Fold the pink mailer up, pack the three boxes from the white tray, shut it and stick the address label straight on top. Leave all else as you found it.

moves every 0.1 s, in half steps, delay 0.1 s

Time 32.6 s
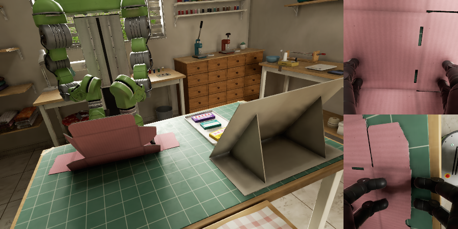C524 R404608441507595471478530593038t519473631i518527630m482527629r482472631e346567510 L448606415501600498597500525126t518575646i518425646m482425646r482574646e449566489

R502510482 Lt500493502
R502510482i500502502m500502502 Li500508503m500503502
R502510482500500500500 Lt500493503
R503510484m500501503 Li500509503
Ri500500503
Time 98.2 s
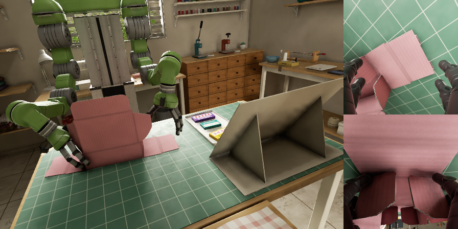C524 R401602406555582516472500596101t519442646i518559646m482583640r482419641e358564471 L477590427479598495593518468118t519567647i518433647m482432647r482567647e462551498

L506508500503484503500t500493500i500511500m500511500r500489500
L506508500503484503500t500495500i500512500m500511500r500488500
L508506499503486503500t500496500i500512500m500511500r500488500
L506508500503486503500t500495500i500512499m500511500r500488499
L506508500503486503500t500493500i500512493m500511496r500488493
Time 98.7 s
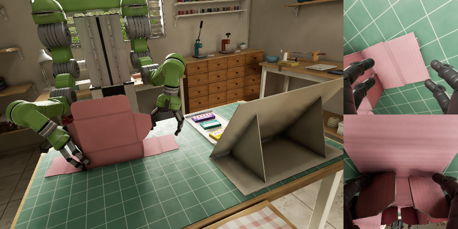C524 R401602406555582516472500596101t519443646i518559646m482583640r482421641e358564471 L479592427477597495596522481088t519555647i518451647m482449647r482549647e463551498

L506508500503486501500t500491500i500512488m500511491r500488488
L506508500503486501500t500491499i500512486m500512486r500488486
L508508499503486503500t500491495i500510490m500512487r500490490
L508506499503486503500t500491491i500504495m500509492r500497495
L506508500503486503500t500490488i500503498m500503497r500497498
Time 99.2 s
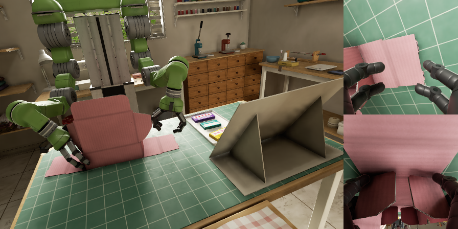C524 R401602406555582516472500596101t519443646i518559646m482583640r482421641e358564471 L481594427475597495597525495056t519542644i518470631m482469632r482530631e464552497

L506508500503486503500t500489489m500502500
L506508500503486503500t500491496i500503499m500503499r500496499
L506506500503486501500t500496503i500511496m500512496r500489496
L507508502503486501500t500505503i500500501m500501500r500500501
L509508501503486503500t500501496i500498501
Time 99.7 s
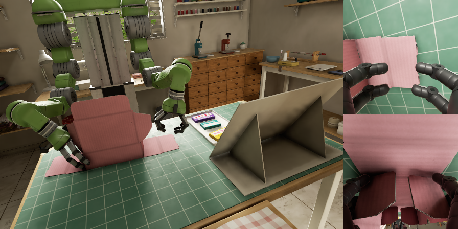C524 R401602406555582516472500596101t519443646i518559646m482583640r482421641e358564471 L483596427473596494596527508036t519529635i518477628m482477629r482523628e465554497

L508508499503484503500t500498495i500495502m500494502r500505502
L506508498503484503500
L506510500501488502500t500498499
L502524499501492502500
L496540499
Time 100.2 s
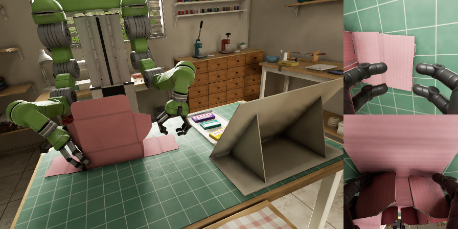C524 R401602406555582516472500596101t519443646i518559646m482583640r482421641e358564471 L485599427472596493593529520040t519529631i518473630m482472631r482527631e466556497

L493542498
L494536500
L494526500
L491514499
L487510498
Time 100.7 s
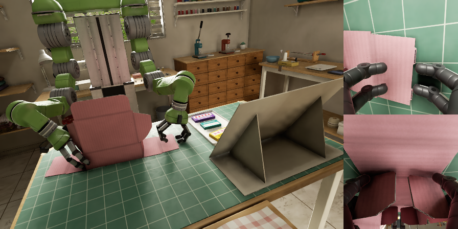C524 R401602406555582516472500596101t519442646i518559646m482582641r482421641e358564471 L484608426471596493593529522040t519528630i518472630m482472631r482528631e466560497

L484510497t500499500
L482510498t500498500
L482510498t500497500
Lt500500501i500501499m500502499
L485510499t500496500i500507498m500507498r500492498
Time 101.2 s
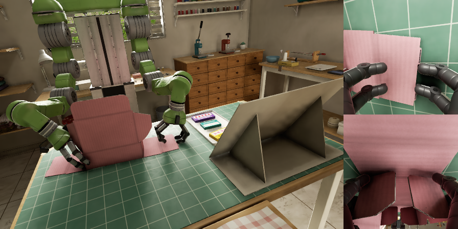C524 R401602406555582516471500596101t519442646i518559646m482582641r482421640e358564471 L482608426473596493594527522044t519532630i518472630m482472631r482530631e465560497

Lt500492499i500512496m500512496r500486495
Lt500490498i500513495m500513495r500483494
Li500508497m500508497r500484494
Lt500494499i500501500m500501500r500488496
L483508500t500498501i500494503m500494503r500493498
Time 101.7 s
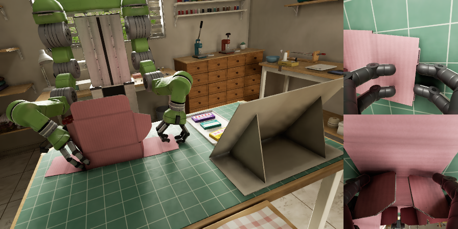C524 R401602406554582516471500596101t519442646i518559646m482582641r482421640e358564471 L483608426474596493594527523028t519530630i518486626m482485626r482528630e465560497

L485500501t500499501i500492503m500492503r500496499
L490492501t500500501i500492503m500492503r500496499
L492488501i500496501m500496501
L492484501t500496499i500501500m500501500r500492497
L489482500t500494499i500505498m500504498r500489496
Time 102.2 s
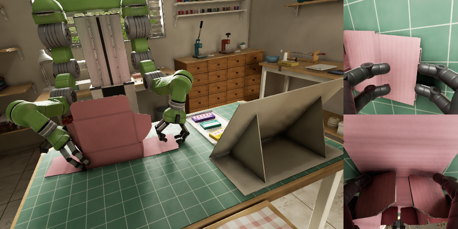C524 R401602406555582516472500596101t519443646i518560646m482582641r482421640e358564471 L482606426472596493593529522039t518532631i518477629m482477629r482530631e465560497

L487480498m500505498r500488496
L482476498r500489496
L478476497t500494498i500500501m500501500r500490497
L475478496t500494499i500497501m500497501r500493498
L473480495t500495500i500495502m500495502r500495499
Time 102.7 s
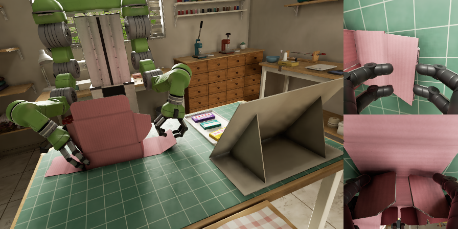C524 R401602406555582516471500596101t519443646i518560646m482582641r482421640e358564471 L481600425472596493593529522032t518529629i518481628m482481628r482527630e465558497

L471482496t500497501m500495502r500497500
L473486497i500496501m500496501r500498500
L501498504502500499500t500498501i500497501m500497501r500499500
L529510509501500497500i500497501m500497501
L540522511501500496500t500499500
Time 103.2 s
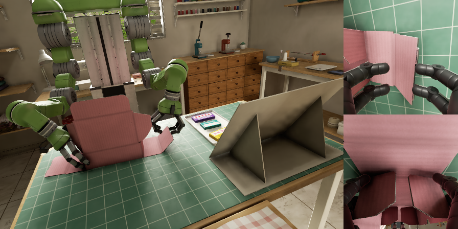C524 R401602406555582516471500596101t519443646i518560646m482582641r482421640e358564471 L479596425473596494594528522036t518527630i518475630m482475630r482526630e464556496

L538534510502500493500t500501500i500497501m500497501r500502501
L522544507501500491500
L507536502501500491500
L500518500i500499500
hold
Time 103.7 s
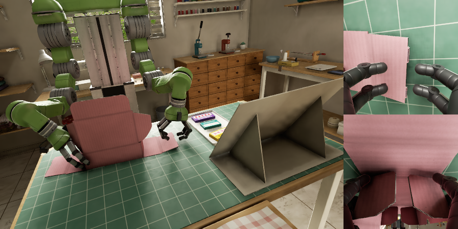C524 R401602406555582516471500596101t519443646i518560646m482582641r482421640e358564471 L486605427479598495595522522039t518528630i518472631m482472631r482527631e465559497

hold
R500500500500500500500
hold
Rr500499501
Rr500502502
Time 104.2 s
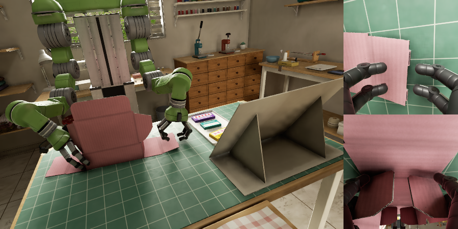C524 R401602406555582517471500596103t519442646i518561647m482581641r482421640e358564471 L486606426479598495595521522040t518528630i518472631m482472631r482528631e465559497

Rr500504503
Rr500504503
Rr500503503
Rr500501502
hold
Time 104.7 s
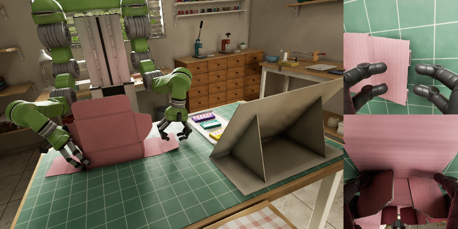C524 R401602406555582516471500596104t519442646i518561647m482581641r482421643e358564471 L486605427479598495595521522040t518528630i518472631m482472631r482528631e465559497

hold
R499506504 L499502503
R501514508 L499508503
R499518509r500496496 L496512499501500497500
Rr500495496 L489512498501500496500
Rr500495496 L477508495
